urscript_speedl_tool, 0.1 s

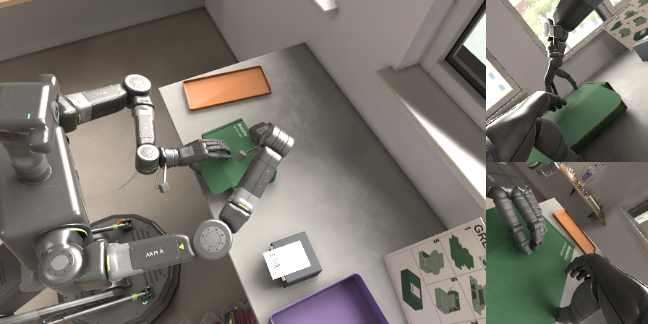R 69 966 607, 13 99 7, -41 -1 91, 66, tips 13 6 124, 20 88 125, 4 87 125, -13 88 122, -27 88 110. L -78 993 561, 56 81 17, -78 59 -23, 96, tips 16 17 121, 21 -105 124, 4 -106 125, -12 -107 121, -28 -105 102. Base. Camera 1817, 1 87 50, 100 -1 0

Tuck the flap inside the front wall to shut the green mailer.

speedl(in_tool([0.006, 0.000, -0.001, 0.00, 0.00, 0.00]), a=5) # right
rq_move(121) # right
set_thumb([0.000, 0.000, 0.000]) # right
set_index([0.000, 0.000, 0.000]) # right
set_middle([0.000, 0.000, 0.000]) # right
set_ring([0.000, 0.000, 0.000]) # right
set_little([0.000, 0.000, 0.000]) # right
speedl(in_tool([-0.007, -0.058, -0.014, 0.00, 0.00, 0.00]), a=5) # left
rq_move(1) # left
set_thumb([-0.005, -0.015, 0.005]) # left
set_index([0.000, 0.000, 0.000]) # left
set_middle([0.000, 0.000, 0.000]) # left
set_ring([0.000, 0.000, 0.000]) # left
set_little([0.000, 0.000, 0.000]) # left
set_base([0.000, 0.000, 0.00])
